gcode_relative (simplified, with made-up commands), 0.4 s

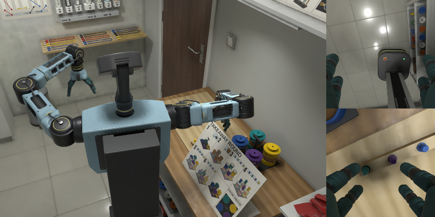R 349 -556 91, 0 -1 -100, 25 97 -1, 54, tips 18 -35 131, 19 35 131, -19 35 131, -19 -35 131. L 524 181 329, 0 0 -100, 0 -100 0, 112, tips 19 66 131, 19 -66 131, -19 -66 131, -19 66 131. Base. Camera -824 67 1207, 77 -19 -61, -23 -97 2

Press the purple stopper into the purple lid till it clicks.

T1 G91 G1 X7.5 Y12.5 Z-6.9 A-0.2 B0.3 C0.8 S53.9
